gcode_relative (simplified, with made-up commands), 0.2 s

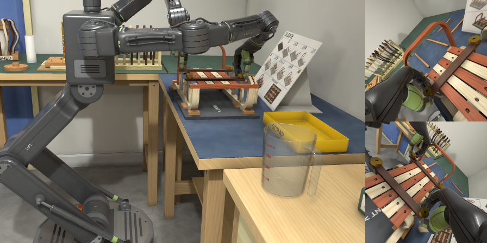R 574 -105 974, 0 -1 -100, -25 97 -1, 20, tips 15 29 124, 24 65 125, 6 64 125, -10 41 63, -21 39 57. L 372 60 974, -1 0 -100, -26 -97 0, 20, tips 16 -29 124, 23 -65 125, 6 -65 125, -10 -40 64, -21 -40 58. Base. Camera 120 -1477 1264, 16 93 -33, 99 -16 4

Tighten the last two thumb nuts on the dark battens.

T1 G91 G1 X-0.5 Y0.5 Z0.1 A0.5 B-0.1 C-17.8 S5.0
T1 M100 (thumb) 0.0 0.9 0.3
T1 M100 (index) 0.1 -1.3 -0.3
T1 M100 (ring) 0.0 0.1 -2.3
T1 M100 (little) -0.1 1.3 -0.5
T2 G91 G1 X-0.1 Y-0.4 Z0.8 A-0.1 B0.1 C-17.6 S5.1
T2 M100 (thumb) 0.2 -1.5 0.3
T2 M100 (index) 0.3 1.9 0.1
T2 M100 (middle) -0.5 1.6 0.5
T2 M100 (ring) 0.0 -0.1 -2.3
T2 M100 (little) 0.2 -0.3 -1.6
